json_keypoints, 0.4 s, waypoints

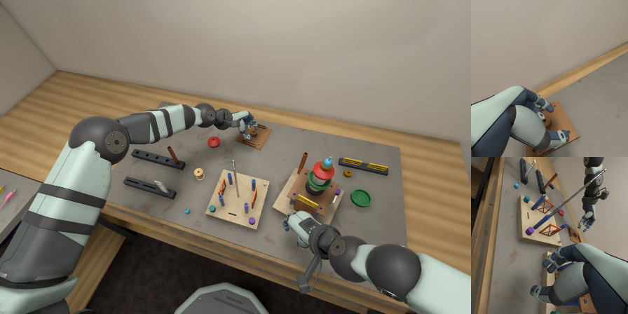R 390 -144 93, 0 0 -100, 71 71 0, 32, tips 13 17 105, 20 62 105, 5 62 105, -8 34 55. L 688 54 87, -5 -55 -83, -99 11 -2, 23, tips 12 -15 104, 12 -64 105, 5 -37 63, -9 -34 55. Base. Camera 219 -87 675, 50 23 -83, 32 -94 -7
{"right": {"points": [390.0, -144.0, 212.6, 371.5, -162.4, 92.6, 408.4, -125.8, 92.5], "thumb": [12.9, 17.1, 104.8], "index": [20.1, 61.7, 105.1], "middle": [5.2, 61.6, 105.0], "ring": [-8.3, 33.6, 55.3]}, "left": {"points": [693.2, 120.6, 187.2, 666.4, 56.3, 87.2, 708.9, 51.8, 87.8], "thumb": [12.3, -14.8, 104.4], "index": [12.4, -63.5, 105.3], "middle": [4.8, -36.9, 62.7], "ring": [-8.9, -33.5, 55.0]}, "base": [0.0, 0.0, 0.000]}

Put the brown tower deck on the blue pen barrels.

{"right": {"points": [390.0, -144.0, 212.5, 371.5, -162.4, 92.6, 408.4, -125.7, 92.5], "thumb": [13.0, 17.1, 104.8], "index": [20.1, 61.1, 105.0], "middle": [5.2, 61.7, 105.0], "ring": [-8.3, 33.6, 55.4]}, "left": {"points": [708.0, 132.9, 169.7, 696.0, 61.3, 71.3, 742.2, 69.0, 71.2], "thumb": [12.3, -12.3, 104.4], "index": [12.7, -66.1, 105.3], "middle": [4.7, -36.9, 62.6], "ring": [-8.9, -34.1, 54.4]}}
